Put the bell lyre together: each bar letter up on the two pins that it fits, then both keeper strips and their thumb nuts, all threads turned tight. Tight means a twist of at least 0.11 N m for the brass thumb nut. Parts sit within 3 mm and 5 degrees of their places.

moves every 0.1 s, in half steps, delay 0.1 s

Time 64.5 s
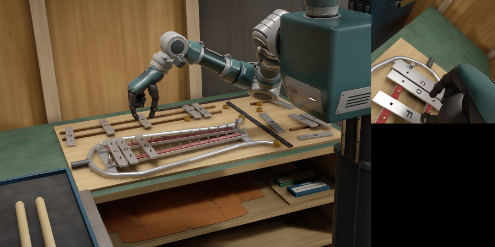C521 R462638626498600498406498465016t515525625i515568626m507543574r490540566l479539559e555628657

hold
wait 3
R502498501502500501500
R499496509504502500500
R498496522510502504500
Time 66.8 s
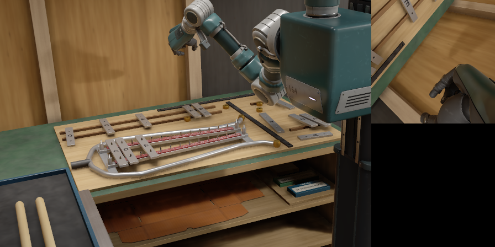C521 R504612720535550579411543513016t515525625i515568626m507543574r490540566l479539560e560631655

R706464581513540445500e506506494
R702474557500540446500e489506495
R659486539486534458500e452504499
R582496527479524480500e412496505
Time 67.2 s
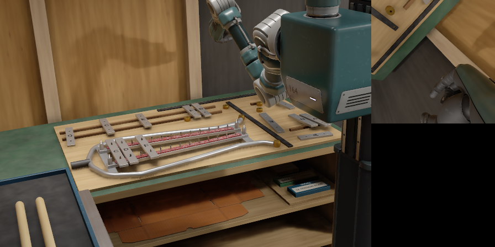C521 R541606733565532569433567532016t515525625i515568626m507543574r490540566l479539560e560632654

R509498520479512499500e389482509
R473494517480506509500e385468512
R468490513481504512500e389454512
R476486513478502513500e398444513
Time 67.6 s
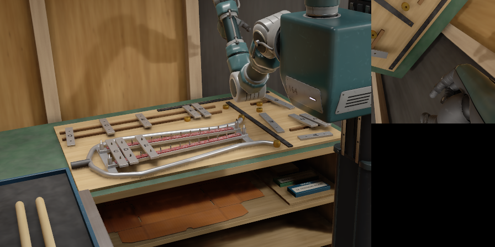C521 R544606737570541558436572527016t515525625i515568626m507543574r490540566l479539560e540629655

R482486510477500514500e410436513
R488484509476498516500e421426515
R495486509476496516500e433422513
R503486507476494516500e447416517
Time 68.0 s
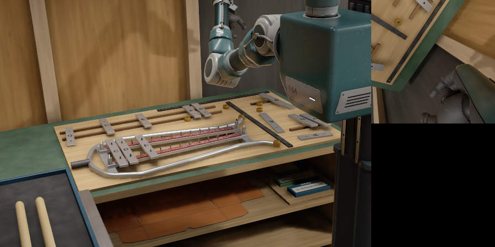C521 R540605739565557550429568515016t515525625i515568626m507543574r490540566l479539560e522617658

R511488505475492515500e461412518
R517490503473492517500e474410519
R522494502475490518500e489414522
R528498501475490518500e503416523
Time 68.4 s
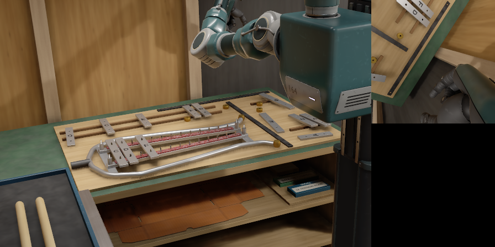C521 R542604740555572541421561499016t515525625i515568626m507543574r490540566l479539560e513600661

R534502498476488516500e514424523
R540506496478486517500e525426525
R541512494480486518500e534436525
R544518494480486518500e544442524
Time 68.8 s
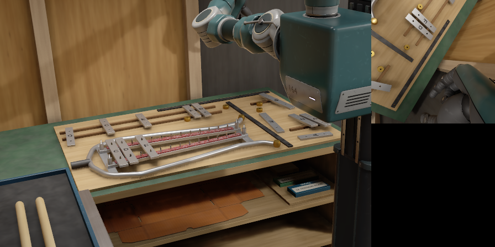C521 R549605740541586532414548481016t515525625i515568626m507543574r490540566l479539560e517581667

R544524489480486518500
R545528488480484518500
R544532485482484517500
R544536485484484518500e561478519
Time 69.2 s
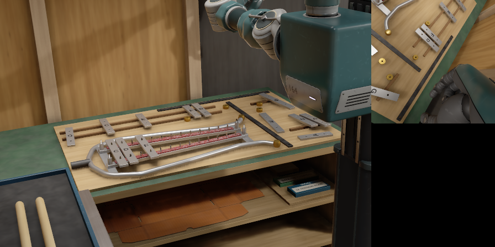C521 R558612738526594523412533466016t515525625i515568626m507543574r490540566l479539560e527572671

R542540481485486517500e561490516
R539544479485486517500e562498514
R536542480488486516500
R532544478489488514500
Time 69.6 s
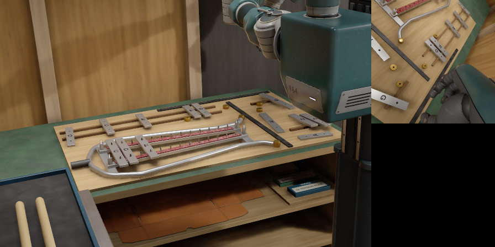C521 R565619735514598516413520455016t515525625i515568626m507543574r490540566l479539560e535571673

R528542477490488513500
R524542477490488513500
R521540478492490514500
R521538478493492512500
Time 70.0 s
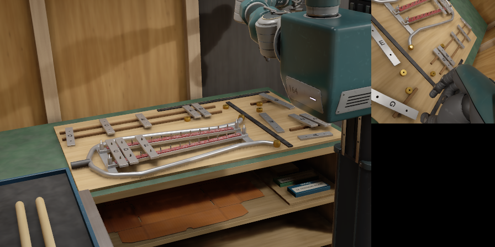C521 R571629731502600510416507447016t515525625i515568626m507543574r490540566l479539560e547573675

R517532480495492509500
R511528481496492507500
R508524484496494507500
R508520484496496507500
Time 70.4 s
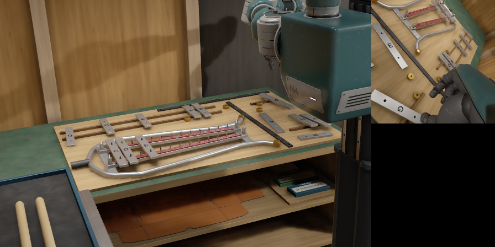C521 R573635728496600506418500442016t515525625i515568626m507543574r490540566l479539560e551575675

R506514487
R502508489499498502500
hold
hold
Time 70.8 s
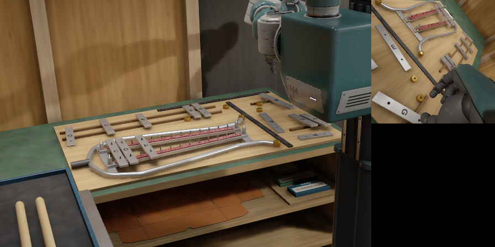C521 R574638727493600504419497441016t515525625i515568626m507543574r490540566l479539560e554576675

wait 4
R497498493
hold
R497498493
hold
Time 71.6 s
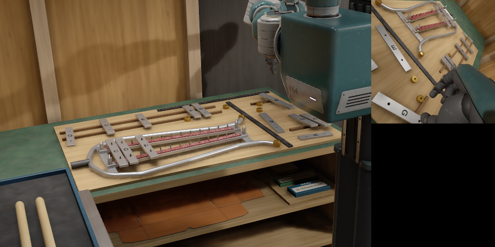C521 R574638726493600504419497441016t515525625i515568626m507543574r490540566l479539560e554576675

hold
R498514496
R498532496
R499554495
R499570495
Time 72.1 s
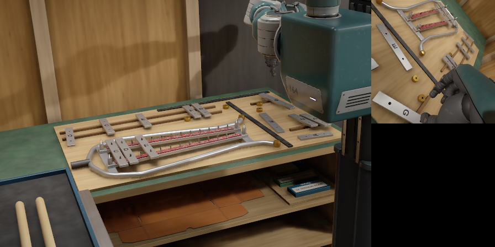C521 R574641726493600504419497441016t515525625i515568626m507543574r490540566l479539560e554578675

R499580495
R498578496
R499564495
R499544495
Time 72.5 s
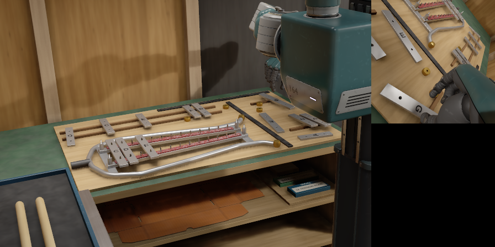C521 R574656726493600504419497441016t515525625i515568626m507543574r490540566l479539560e560585674

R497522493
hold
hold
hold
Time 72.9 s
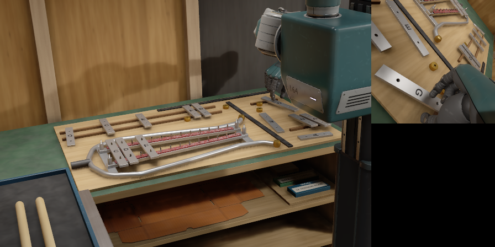C521 R574663726493600504419497441016t515525625i515568626m507543574r490540566l479539560e562589673

hold
hold
R500488484500496500500
R501482472500494500500
R501486463500494500500
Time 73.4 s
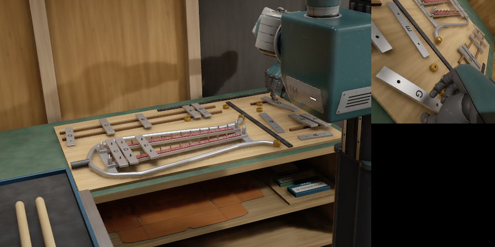C521 R574662725493600504420497440016t515525625i515568626m507543574r490540566l479539560e561588674

R502498462498494499500
R503502472
hold
hold
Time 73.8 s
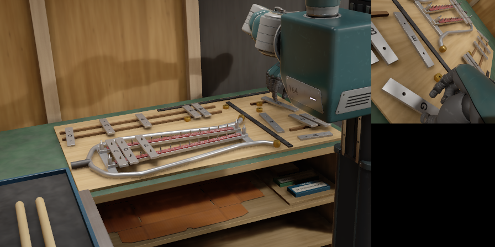C521 R575661719493600504422497437016t515525625i515568626m507543574r490540566l479539560e553585674

hold
hold
R498510496
R498522496
R499524497
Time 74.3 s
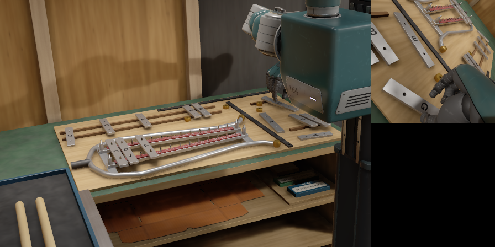C521 R575662719493600503422497437016t515525625i515568626m507543574r490540566l479539560e553585674

R499518497
hold
R499502495
hold
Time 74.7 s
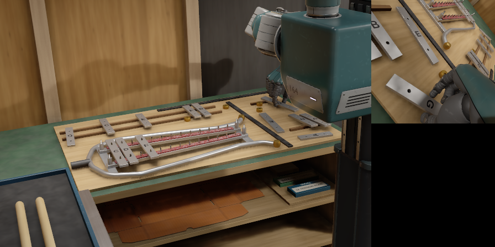C521 R575666720493600503422497437016t515525625i515568626m507543574r490540566l479539560e556587674

hold
Rt500507500i500493500
hold
Rt500506499i500492499
Ri501494498
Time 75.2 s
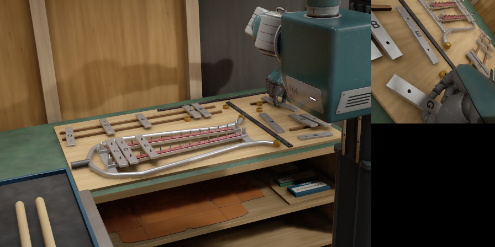C521 R575666720493600503422497437011t515528625i515565626m507543574r490540566l479539560e555587674

Rt501510497i502489497m500500498r500500498l500501498
Rt501516495i502485495m500500497r500500497l501500497
Rt501517495i502484495m500500497l501501497
Rm500500497r500500497l501501497
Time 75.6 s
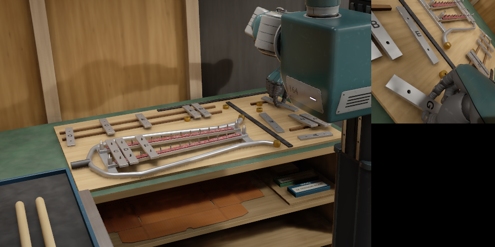C521 R575666720493600503422497437010t515529624i515564626m507543572r490540564l479539557e555587674

Rt502515496m500500497r500500497
Rm500500497l500500498
Rm500500497r500500497l500500498
R498494496
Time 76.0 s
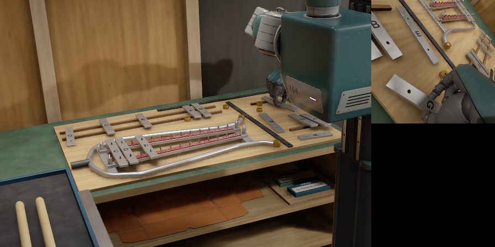C521 R575666720493600503422497437010t515529625i515563626m507544569r490540561l479540555e555587674

R498480496m500500497r500501497l500501498
R496462495
R485440493t501516495m500500497l500501498
R467428489498500499500m500501498r500501499
